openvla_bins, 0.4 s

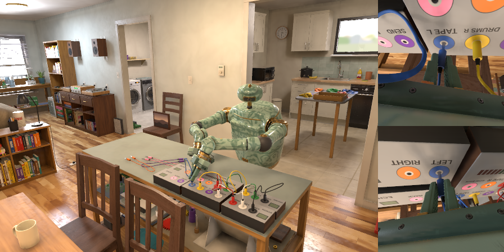R 36 252 1534, -17 94 -30, 93 5 -36, 13. L 14 280 1380, -47 88 -3, 47 22 -85, 13. Base. Camera 758, -3 -96 -28

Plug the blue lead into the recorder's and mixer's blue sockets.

128 144 131 128 128 128 1 127 143 133 128 128 127 1 128 128 128
